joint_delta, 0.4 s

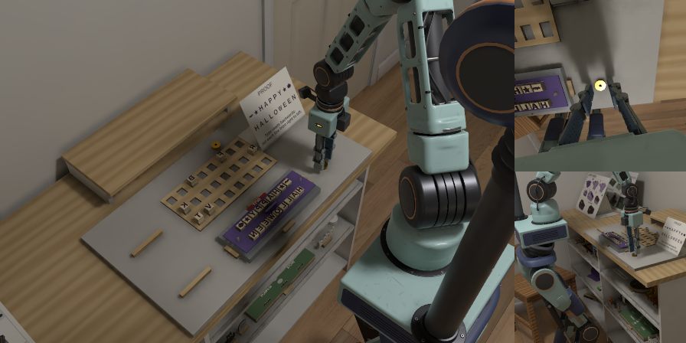R joints 41 36 14 122 -20 24 -18, 381 -193 52, 0 0 -100, 13 -99 0, 34. Torso joints 392. Base. Camera -126 626 1095, 44 -49 -76, -76 -65 -2

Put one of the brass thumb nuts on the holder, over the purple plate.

R491517489498493483507480 B500500500
